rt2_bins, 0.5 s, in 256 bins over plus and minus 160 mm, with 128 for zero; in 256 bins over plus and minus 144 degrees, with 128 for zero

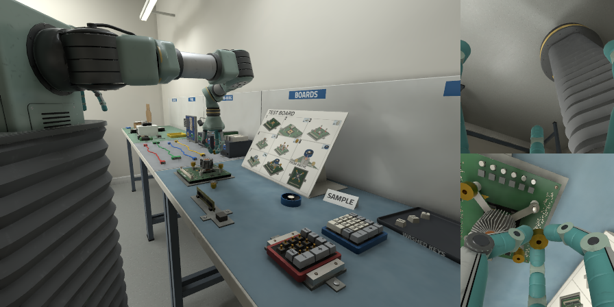R 554 -392 95, 1 -1 -100, 31 -95 1, 15, tips 0 -14 146, 14 8 146, -13 8 146. L 444 90 282, 0 0 -100, 0 -100 0, 142, tips 0 82 147, 71 -41 147, -71 -41 147. Base. Camera -409 -476 300, 97 2 -22, 1 -100 -1

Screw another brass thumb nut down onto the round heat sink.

0 130 131 119 128 128 133 255 128 128 128 128 128 128 128 128 128 128 128 128 128 128 128 0 128 128 128 128 128 128 128 128 128 128 128 128
